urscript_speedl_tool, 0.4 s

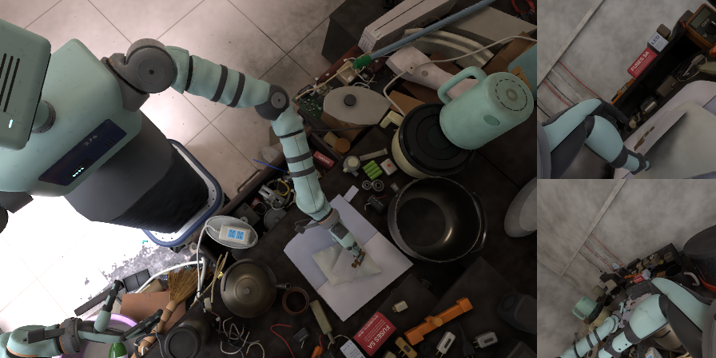R -258 742 -88, 59 9 80, 78 21 -59, 81, tips 13 -10 103, 18 89 104, 3 90 105. L 239 1077 10, 43 81 -41, -58 59 56, 42, tips 13 -2 105, 12 -77 105, 5 -37 62. Camera 1135, 0 98 20, 100 0 0

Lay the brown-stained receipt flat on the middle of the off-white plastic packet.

speedl(in_tool([0.000, -0.001, 0.000, 0.00, 0.00, 0.00]), a=5) # right
rq_move(0) # right
set_thumb([0.000, 0.000, 0.000]) # right
set_index([0.000, 0.000, 0.000]) # right
set_middle([0.000, 0.000, 0.000]) # right
speedl(in_tool([0.001, 0.086, -0.119, 0.13, 0.00, 0.00]), a=5) # left
rq_move(123) # left
set_thumb([0.000, 0.000, 0.000]) # left
set_index([0.000, 0.000, 0.000]) # left
set_middle([0.000, 0.000, 0.000]) # left
